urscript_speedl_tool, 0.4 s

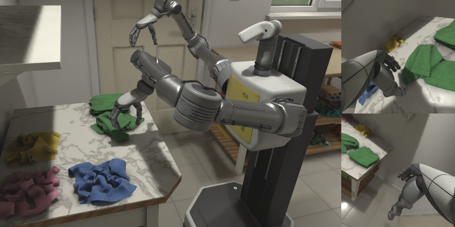R -113 433 1511, 0 100 0, -95 0 -31, 104, tips 9 -10 133, 25 112 135, 7 113 135, -11 113 131. L -135 580 960, -1 100 1, 95 0 31, 59, tips 12 -12 134, 25 -87 135, 6 -88 135, -11 -87 131. Base. Camera 1457, 2 49 87, 100 -5 0

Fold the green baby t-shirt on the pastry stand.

speedl(in_tool([0.000, 0.000, 0.000, 0.00, 0.00, 0.00]), a=5) # right
rq_move(0) # right
set_thumb([0.000, 0.000, 0.000]) # right
set_index([0.000, 0.000, 0.000]) # right
set_middle([0.000, 0.000, 0.000]) # right
set_ring([0.000, 0.000, 0.000]) # right
speedl(in_tool([-0.001, 0.006, 0.017, 0.00, 0.00, 0.00]), a=5) # left
rq_move(153) # left
set_thumb([0.002, -0.034, -0.003]) # left
set_index([0.000, 0.017, -0.002]) # left
set_middle([0.000, 0.011, -0.002]) # left
set_ring([0.000, 0.003, 0.000]) # left
set_base([0.000, 0.000, 0.000])
